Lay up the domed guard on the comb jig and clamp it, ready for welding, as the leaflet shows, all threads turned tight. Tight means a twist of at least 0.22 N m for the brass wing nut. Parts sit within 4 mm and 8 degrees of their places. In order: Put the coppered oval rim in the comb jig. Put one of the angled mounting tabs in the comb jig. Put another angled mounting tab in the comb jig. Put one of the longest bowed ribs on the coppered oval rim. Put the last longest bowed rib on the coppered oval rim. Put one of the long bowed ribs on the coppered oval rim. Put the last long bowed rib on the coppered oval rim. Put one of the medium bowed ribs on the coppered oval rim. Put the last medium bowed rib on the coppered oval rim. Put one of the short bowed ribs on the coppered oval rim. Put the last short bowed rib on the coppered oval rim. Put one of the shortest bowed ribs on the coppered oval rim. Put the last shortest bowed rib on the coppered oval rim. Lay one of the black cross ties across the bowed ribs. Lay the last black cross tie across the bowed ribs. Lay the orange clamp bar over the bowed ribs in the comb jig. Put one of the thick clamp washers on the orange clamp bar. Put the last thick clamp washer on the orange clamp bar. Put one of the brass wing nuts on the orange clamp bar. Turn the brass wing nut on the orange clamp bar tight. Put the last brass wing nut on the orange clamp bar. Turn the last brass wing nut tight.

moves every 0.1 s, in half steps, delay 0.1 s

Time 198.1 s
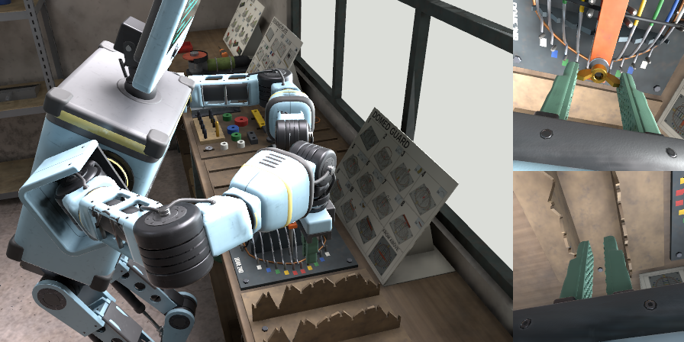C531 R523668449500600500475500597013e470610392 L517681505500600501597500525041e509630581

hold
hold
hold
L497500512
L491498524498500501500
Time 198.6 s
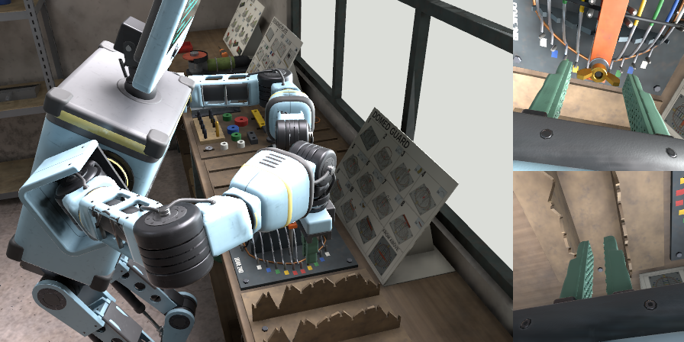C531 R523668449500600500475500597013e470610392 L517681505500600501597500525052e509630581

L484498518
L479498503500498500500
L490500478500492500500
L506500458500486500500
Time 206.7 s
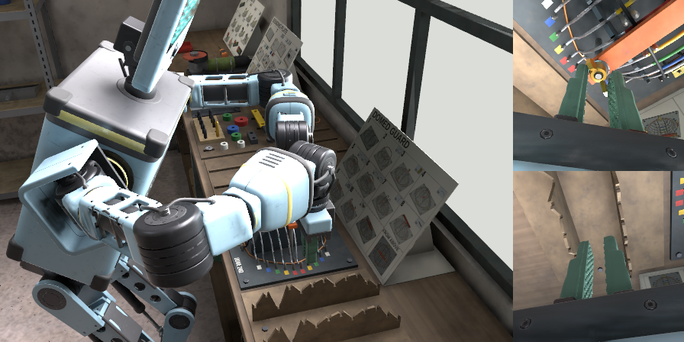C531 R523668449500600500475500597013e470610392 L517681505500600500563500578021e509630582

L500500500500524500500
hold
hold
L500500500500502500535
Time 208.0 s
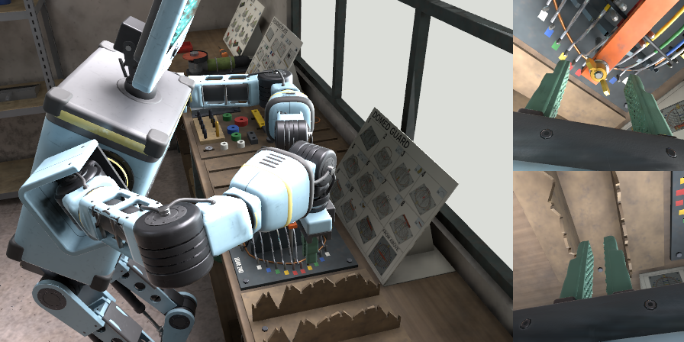C531 R523668449500600500475500597013e470610392 L517680505500600500575500566056e509630582

L495424509e497456503
L484416522
L471418539
L464432551
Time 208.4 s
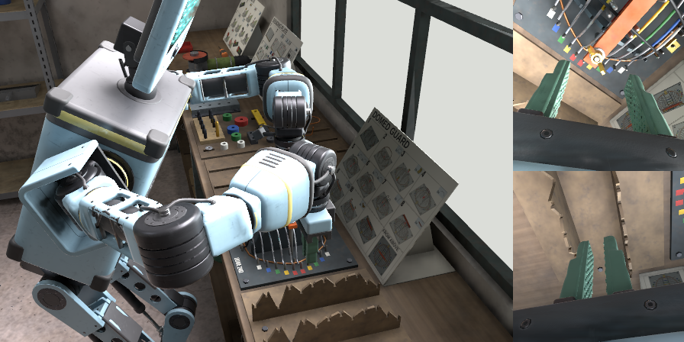C531 R523667449500600500475500597013e470610392 L515665508500600500575500566056e508621584

L459446555
L466464546e488466547
L475476533e485460535
L488488516e489470520
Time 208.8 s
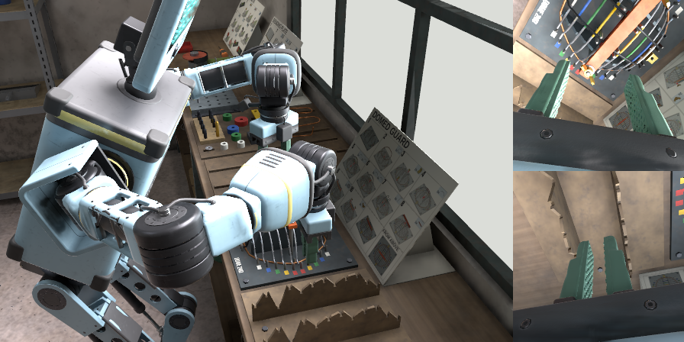C531 R523668449500600500475500597013e470610392 L507653518501600499575500566056e506614594

Le497492508
L500500500
hold
hold
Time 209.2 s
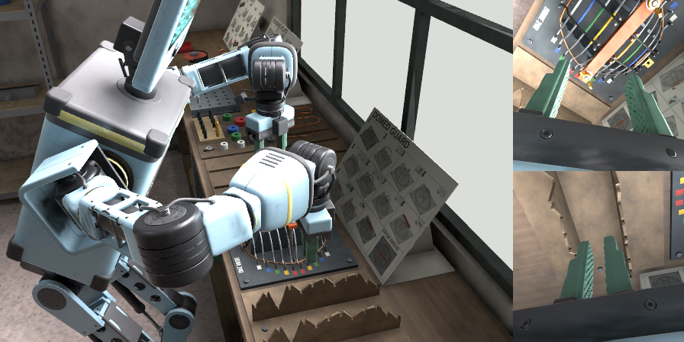C531 R523667449500600500475500597013e470610392 L506651521500600500575500566056e505611596

hold
hold
hold
hold
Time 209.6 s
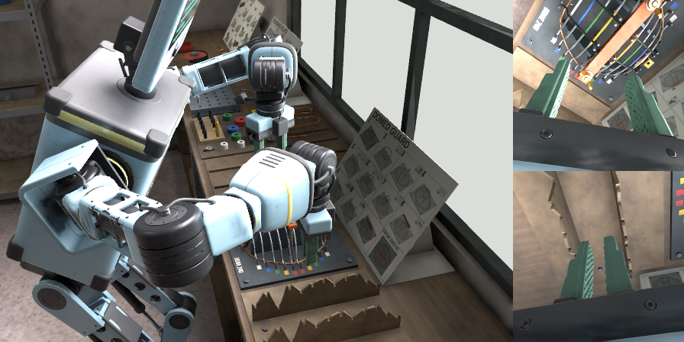C531 R523668449500600500475500597013e470610392 L505651521500600500575500566056e505611596

hold
hold
hold
hold
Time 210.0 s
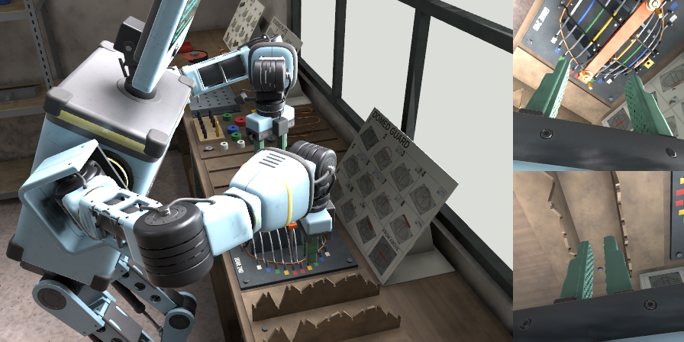C531 R523668449500600500475500597013e470610392 L506651521500600500575500566056e505611596

done
